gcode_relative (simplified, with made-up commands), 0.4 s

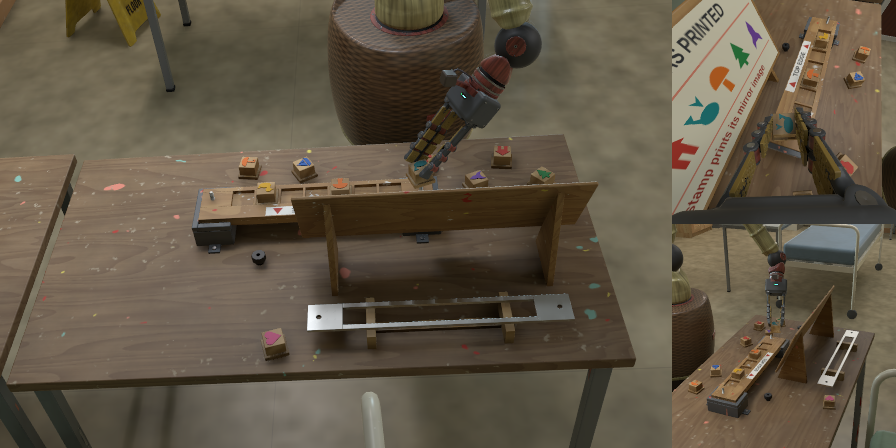R 502 -177 150, -1 -65 -76, -100 1 1, 35. Base. Camera 1591 -682 1160, -69 20 -70, 35 94 -7

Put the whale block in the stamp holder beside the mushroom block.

G91 G1 X-47.8 Y-95.9 Z7.6 A0.0 B-0.2 C-10.8 S23.6
